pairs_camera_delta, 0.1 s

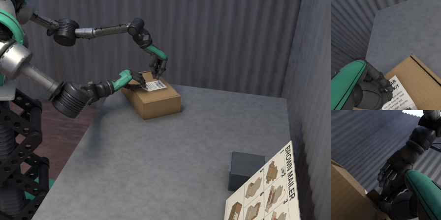R -102 -108 1779, 78 29 55, 41 -91 -10, 0, tips 15 40 124, 21 53 125, 5 51 125, -13 47 121, -27 49 109. L -39 -143 1775, -13 93 35, -94 0 -34, 0, tips 14 -42 124, 21 -51 126, 4 -50 125, -13 -51 122, -27 -52 110. Base. Camera 1727, 4 -85 -53

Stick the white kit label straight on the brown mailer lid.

R: position x=+1 y=+2 z=+1 rotation rx=-1.6 ry=-1.6 rz=+2.5 grip=+1 thumb thumb_x=+0 thumb_y=+6 thumb_z=-2 index index_x=+0 index_y=-3 index_z=-1 middle middle_x=+0 middle_y=-2 middle_z=-1 ring ring_x=+0 ring_y=+0 ring_z=+0 little little_x=+0 little_y=+0 little_z=+0 | L: position x=-2 y=+22 z=+10 rotation rx=+0.5 ry=-0.8 rz=-0.6 thumb thumb_x=+1 thumb_y=-2 thumb_z=-1 index index_x=+0 index_y=+3 index_z=-1 middle middle_x=+0 middle_y=+0 middle_z=+0 ring ring_x=+0 ring_y=+0 ring_z=+0 | base forward=+0 left=+0 turn_left=+0.0
